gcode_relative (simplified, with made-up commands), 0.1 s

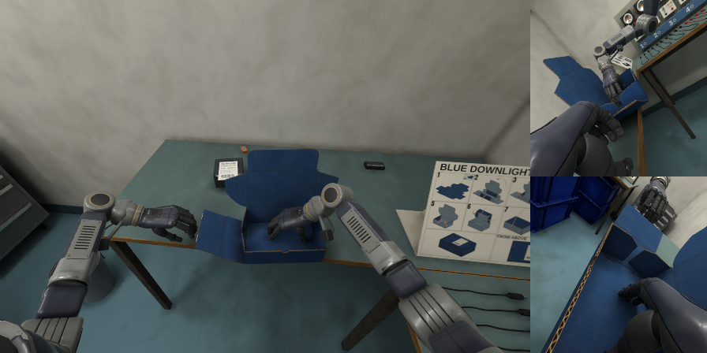R 528 -22 14, 2 2 -100, 3 100 2, 96, tips 14 -11 123, 21 104 125, 5 103 124, -12 105 122, -28 102 103. L 468 297 63, 9 -42 -90, -19 88 -43, 32, tips 15 -23 124, 21 -70 126, 4 -70 125, -12 -71 122, -27 -74 109. Base. Camera 114 10 645, 75 8 -66, 11 -99 0

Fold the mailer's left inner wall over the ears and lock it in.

T1 G91 G1 X0.0 Y0.0 Z0.0 A0.0 B0.0 C0.0 S95.5
T2 G91 G1 X0.4 Y0.6 Z-1.9 A0.0 B0.0 C0.0 S32.1
